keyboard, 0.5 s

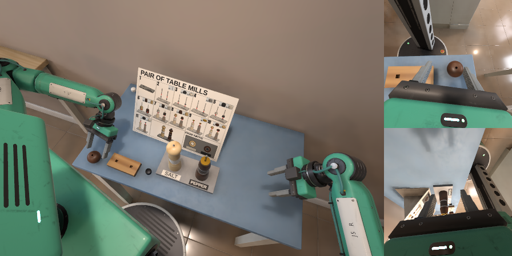R 291 624 193, -50 86 7, -15 0 -99, 60. L -353 726 351, -34 74 -58, -86 1 51, 76. Base. Camera 806, 4 84 54, 100 -4 0

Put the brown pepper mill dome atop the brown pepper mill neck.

L> a26 f10 s2 e4
